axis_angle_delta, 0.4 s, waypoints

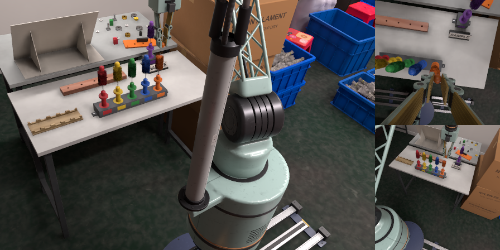R 765 -176 1066, 0 -1 -100, 0 -100 1, 20. Base. Camera -435 635 1858, 56 -49 -67, -57 -81 11

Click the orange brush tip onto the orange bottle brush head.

position: 0.0 1.1 -1.4; rotation: 0.95 -0.32 0.04 0.7; gripper: 0.0
base: 0.0 0.0 0.0
